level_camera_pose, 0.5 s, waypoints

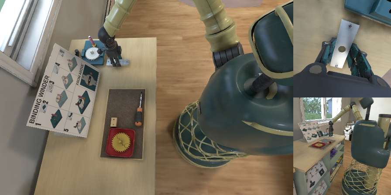R -259 899 615, -1 100 0, 5 0 100, 43. Base. Camera 1668, -7 93 37, 100 8 0
R435725404499600500505500600043 B500500500

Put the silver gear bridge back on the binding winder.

R435710404499600500505500600034
